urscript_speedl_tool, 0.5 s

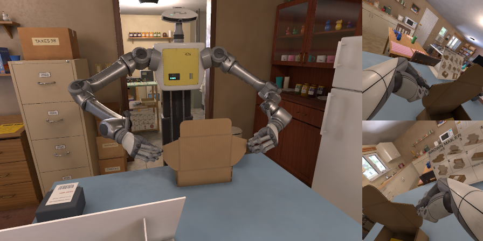R -95 368 745, 90 42 12, 13 0 -99, 0, tips 18 46 134, 25 55 136, 6 53 134, -11 56 131. L 277 368 794, -90 43 -12, -13 0 99, 0, tips 17 -44 134, 25 -55 136, 7 -54 135, -11 -55 131. Base. Camera 542, -1 31 95, 100 2 0

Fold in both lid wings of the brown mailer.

speedl(in_tool([0.008, -0.047, 0.016, 0.00, 0.00, 0.00]), a=5) # right
rq_move(255) # right
set_thumb([-0.001, -0.015, 0.006]) # right
set_index([0.003, 0.007, 0.004]) # right
set_middle([0.000, 0.003, 0.002]) # right
set_ring([0.000, -0.007, 0.000]) # right
speedl(in_tool([0.009, 0.045, 0.016, 0.00, 0.00, 0.00]), a=5) # left
rq_move(255) # left
set_thumb([0.001, -0.009, -0.003]) # left
set_index([0.000, 0.009, -0.002]) # left
set_middle([0.000, 0.006, -0.002]) # left
set_ring([0.000, 0.008, 0.000]) # left
set_base([0.000, 0.000, 0.000])
